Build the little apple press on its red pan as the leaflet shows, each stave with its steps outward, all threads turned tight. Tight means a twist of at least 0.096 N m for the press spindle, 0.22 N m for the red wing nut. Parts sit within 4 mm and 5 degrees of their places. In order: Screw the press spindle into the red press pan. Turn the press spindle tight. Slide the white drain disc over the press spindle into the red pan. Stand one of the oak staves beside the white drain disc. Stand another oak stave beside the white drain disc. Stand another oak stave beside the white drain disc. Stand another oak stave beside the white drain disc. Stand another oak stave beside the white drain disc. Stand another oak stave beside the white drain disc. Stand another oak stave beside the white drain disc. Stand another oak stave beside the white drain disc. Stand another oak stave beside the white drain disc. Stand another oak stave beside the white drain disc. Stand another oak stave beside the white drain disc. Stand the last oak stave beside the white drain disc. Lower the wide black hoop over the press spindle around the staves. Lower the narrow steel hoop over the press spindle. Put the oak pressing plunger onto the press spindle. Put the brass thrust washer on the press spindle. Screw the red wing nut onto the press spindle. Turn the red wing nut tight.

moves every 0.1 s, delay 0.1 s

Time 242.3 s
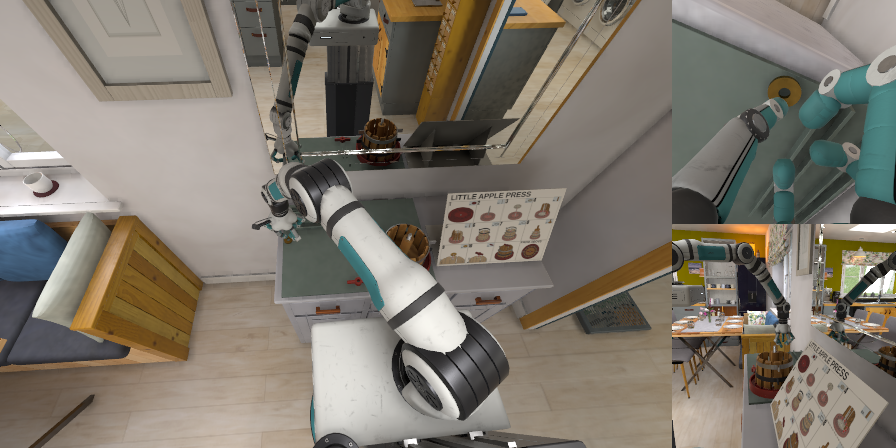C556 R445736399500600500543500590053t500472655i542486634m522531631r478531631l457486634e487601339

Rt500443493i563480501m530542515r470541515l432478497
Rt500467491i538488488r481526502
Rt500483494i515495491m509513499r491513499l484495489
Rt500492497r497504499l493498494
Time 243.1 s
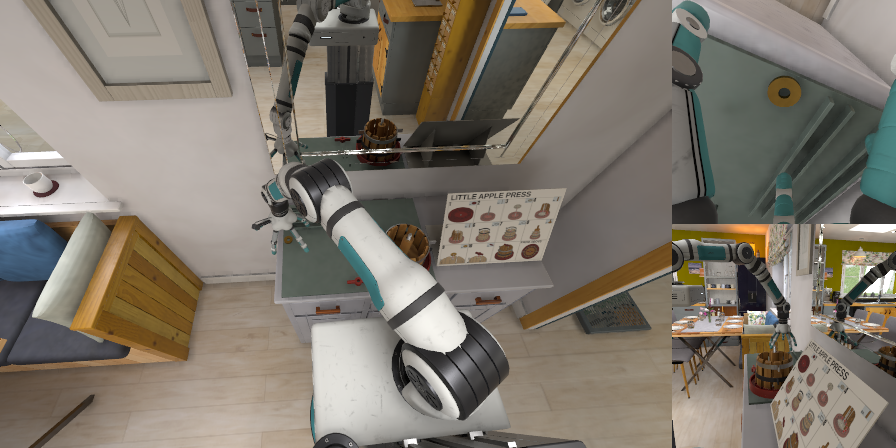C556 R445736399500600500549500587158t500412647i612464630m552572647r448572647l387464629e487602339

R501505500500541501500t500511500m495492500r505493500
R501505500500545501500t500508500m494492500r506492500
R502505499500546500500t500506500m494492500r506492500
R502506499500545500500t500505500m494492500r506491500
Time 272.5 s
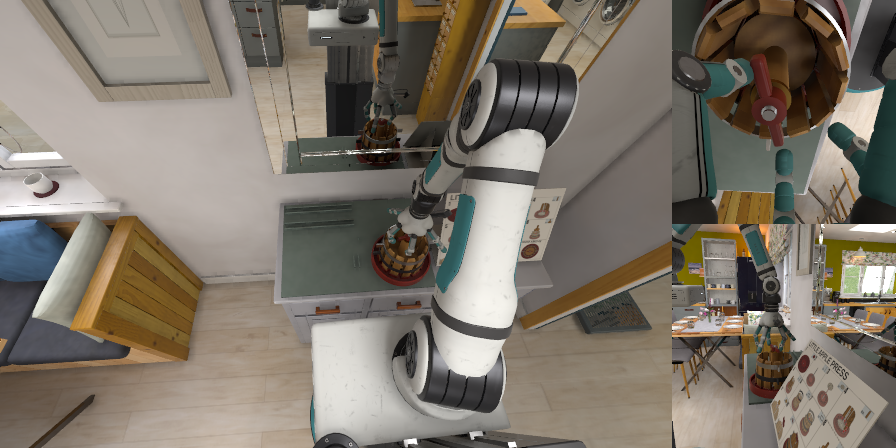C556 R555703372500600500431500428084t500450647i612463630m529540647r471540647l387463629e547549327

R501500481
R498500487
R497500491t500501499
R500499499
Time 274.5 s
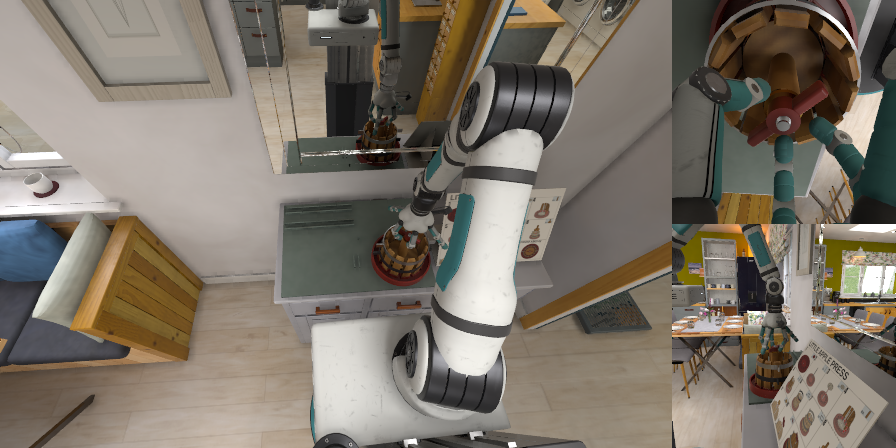C556 R555704377500600500430500428039t500472647i612463630m516522647r484522647l387463629e547552329

Rt500511500m493490500r507490500
Rt500506499m496495499r504494499
Rt500502499m497496499
Rt500512493i499501501m494491494r507491493l502501502
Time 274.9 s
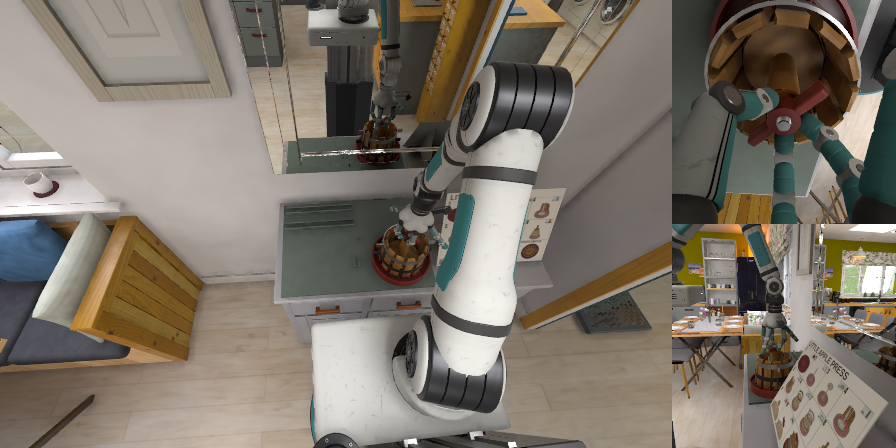C556 R555704377500600500430500428024t500479647i612463630m511516647r489516648l387463629e547551329

Rt500521487i496501504m489485489r511484488l505502505
Rt500524485i493502506m488483487r513482487l506502505
R501498499500502500500i493502506l506502505
R500498499500504500500t500519489i494502505m492487491r510486490l506502505
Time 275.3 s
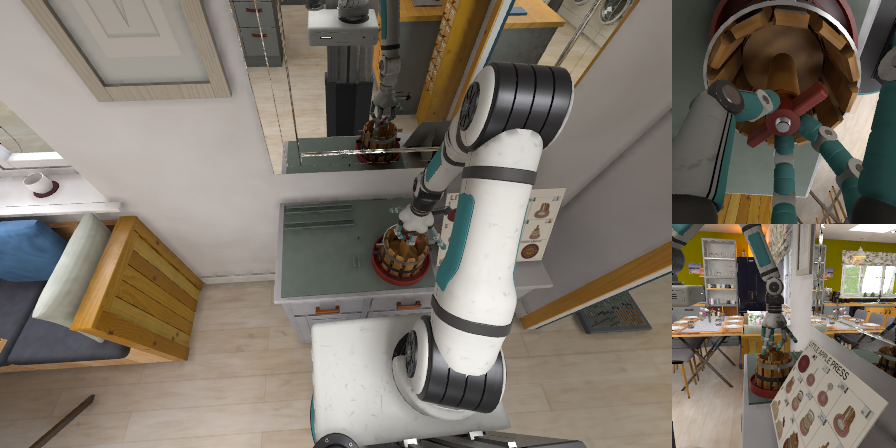C556 R556704377500600500430500429020t500481646i606465635m510514646r490515646l393465635e547552329

R500498500500505500500i495502504r509485490l506502505
R500498499500511500500i496502503m491487491l506502505
R500498499500527500500i497501502m490487491r508484490
R501498499500541500500
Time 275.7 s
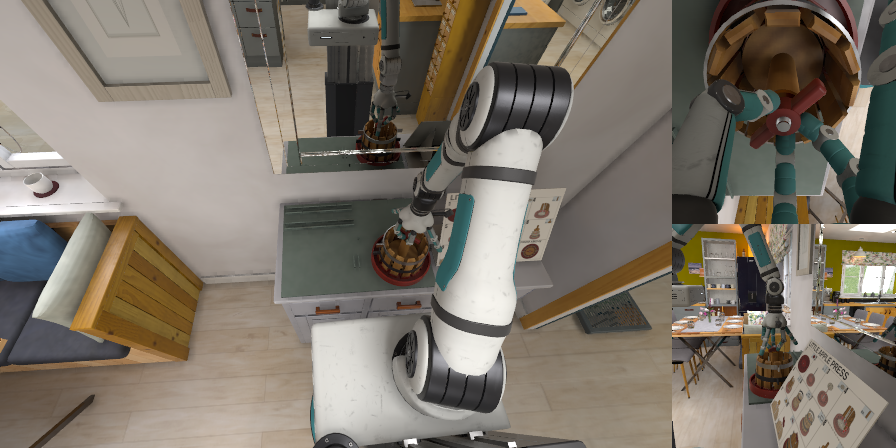C556 R555704377500600500415500447021t500481646i600468640m511514646r491515646l399467640e547552329

R501498499500546500500t500521488i498500501m488486490r509482489
R500498500500547500500t500524485i497501502m487484488r510480487
R500498500500547500500t500526483m486482486r512479485
R501498499501547500500i497501501r512478485
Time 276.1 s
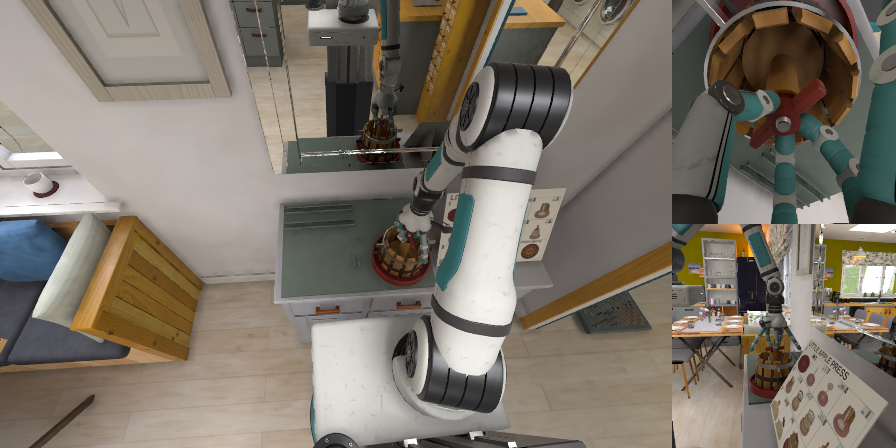C556 R555704378500600500401500515020t500481646i598468641m511514646r490515646l400468640e547552329

R501498499501547500500i499500501
R500498499500547500500i498501501r511478485
R500498499500548500500t500522486i497501501m487485488r509480487
R500498499500545500500t500519489i499500500m488489491r506483490
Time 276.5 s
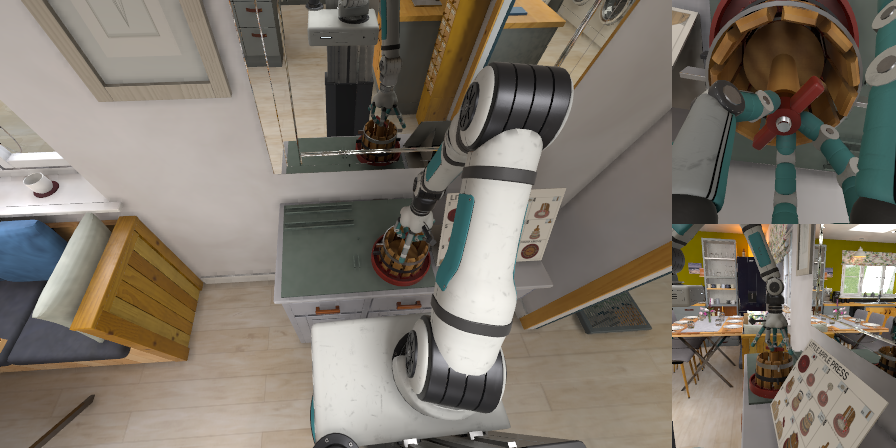C556 R556704378500600500436500577020t500481646i594469643m512513646r492516646l400468640e547552329

R500498499500538500500t500521487i498501501m485488489r507481488
R500498499500531501500t500523485i497501502m483487487r507478487
R500498499500529501500t500525484i497501502m481486486r508478486
R500498499500529500500r508477486
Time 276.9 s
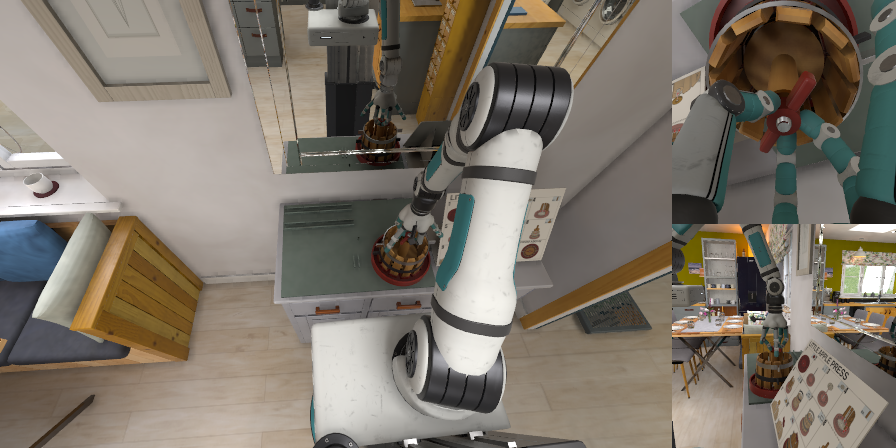C556 R556704378500600500482500598020t500481646i592470644m513512646r492516646l400468640e547552329

R500498499500529500500m480487486
R500498499500529500500t501524484i501500499
R500498500500529500500
R500498500500529500500t501524484i500500499m479488486r505475485
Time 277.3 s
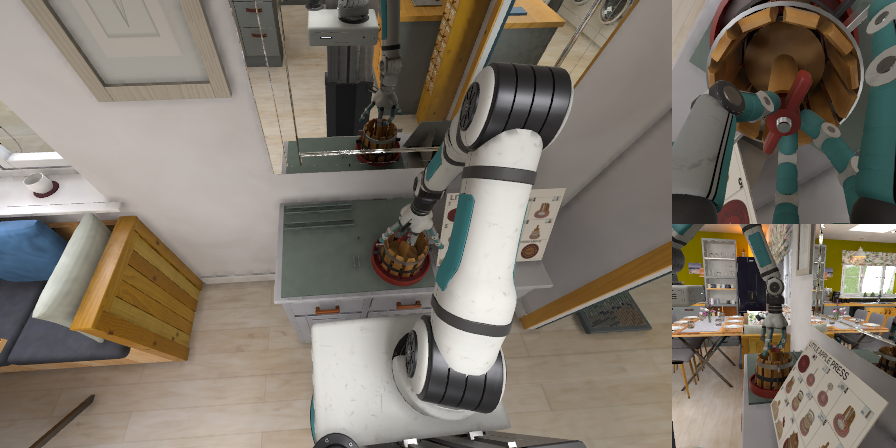C556 R556704378500600500524500597020t500482646i592470644m514511646r493516646l400468640e547552330

R500498500501529500500t501524484i498500500m478488486
R500498500501529500500
R501498500500529500500t501524484i498501501m478489486r504474485
R501498500500526500500t501524484
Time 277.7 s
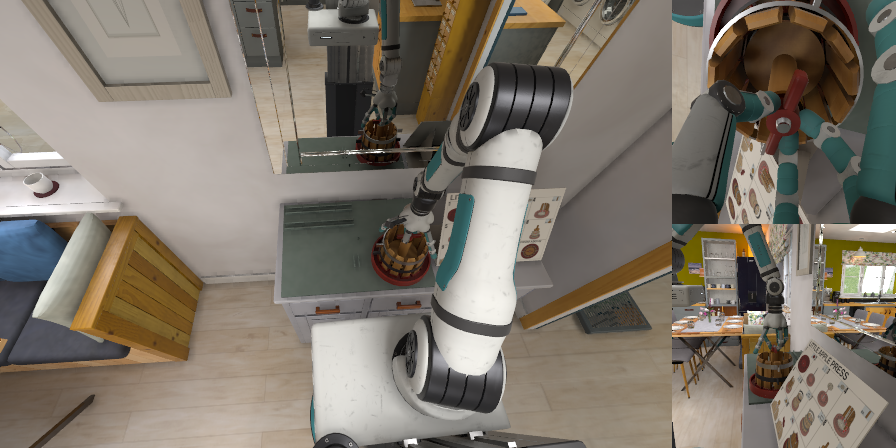C556 R556704378500600500562500578020t500482646i590471644m514511646r494517646l400468640e548552330

R501498500501516500500t502524484m477490487r503473485
Rt502524484r503472485
Rt502524484m476491487
Rt502524483r502471484
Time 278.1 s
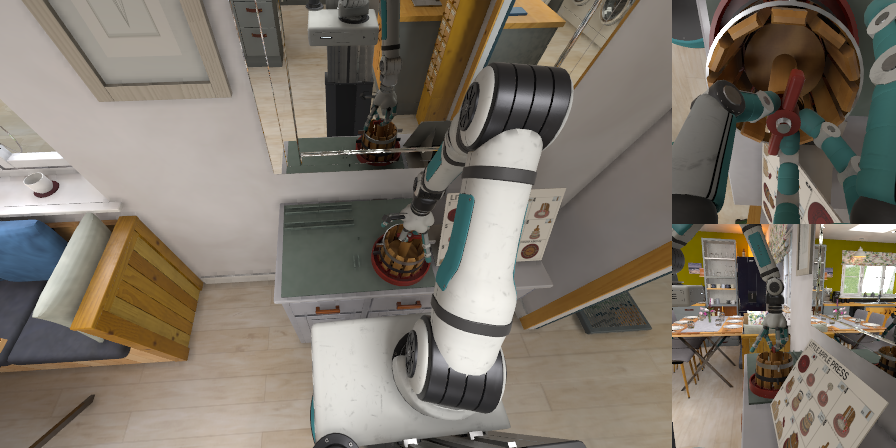C556 R556704378500600500572500570020t500482646i589471645m514511646r494517646l400468640e548552330

R501497500500500500500t501517490m485492491r503480490
R501497500500495500500t500504498m496499498r500495498
R501497500500492500500t500499500m500501500r500501500
R501496499500491500500m500501500
R500496499501492500500t500500499m500501500r500501500
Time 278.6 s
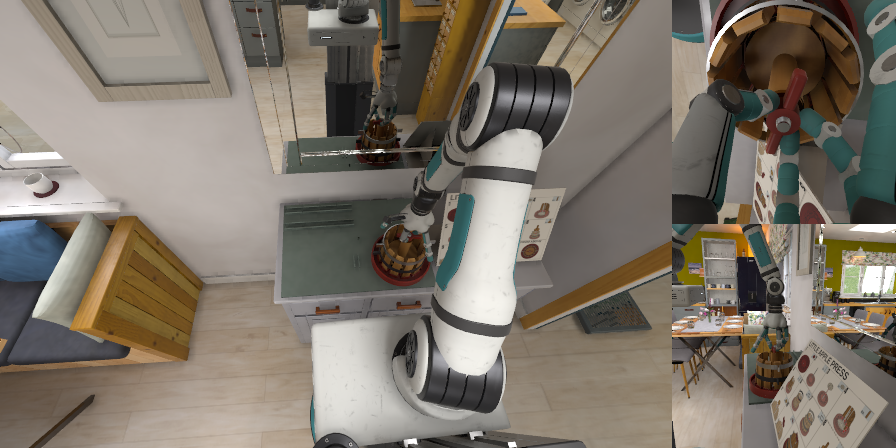C556 R556704378500600499565500576024t500479647i589471645m515512646r493518647l400468640e547552329

R500496499t500500499r499501499
R501493499500499500500t500498499m502503499r498503499
R501483498t500493500i510497495m503508500r493505500l495498496
R501473497t500488501i513496492m504512501r490507501l494498495
